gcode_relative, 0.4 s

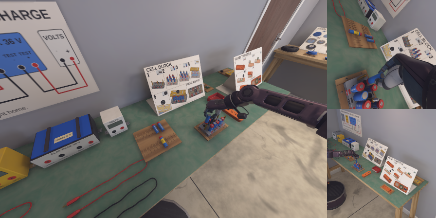R 542 -152 108, 8 3 -100, 26 96 5, 6, tips 12 26 104, 13 52 106, 6 38 53, -8 35 47, -18 35 43. Base. Camera 132 11 527, 70 12 -70, 17 -99 0

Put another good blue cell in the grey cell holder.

G91 G1 X-0.8 Y-0.2 Z-15.7 A0.0 B0.0 C0.0 S0.0
